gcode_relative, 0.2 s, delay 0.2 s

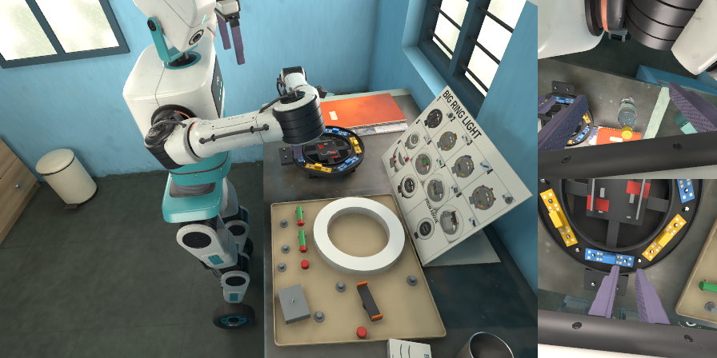R 352 -28 97, -1 0 -100, 7 -100 0, 26. L 184 223 342, 0 0 -100, -35 93 0, 128. Base. Camera 294 -822 789, -4 70 -71, 99 -6 -11

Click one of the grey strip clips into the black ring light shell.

T1 G91 G1 X-15.5 Y-49.7 Z-11.0 A-0.4 B1.4 C3.0 S20.0
